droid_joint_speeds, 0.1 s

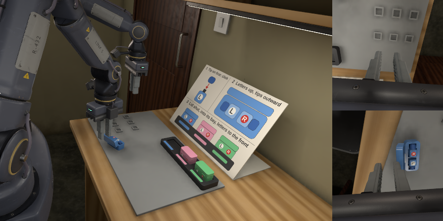R joints -60 43 -26 110 3 42 104, 350 25 76, 0 0 -100, 93 38 0, 19. L joints -2 33 14 86 -29 70 26, 506 165 170, 0 0 -100, 0 100 0, 20. Torso joints 440. Base. Camera 131 -673 531, 49 76 -43, 87 -48 13

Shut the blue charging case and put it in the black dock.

[0.06, 0.11, 0.04, 0.04, 0.03, -0.16, -0.02, 0.82, 0.00, 0.00, 0.00, 0.00, 0.00, 0.00, 0.00, 0.82, 0.000, 0.000, 0.000, 0.00]
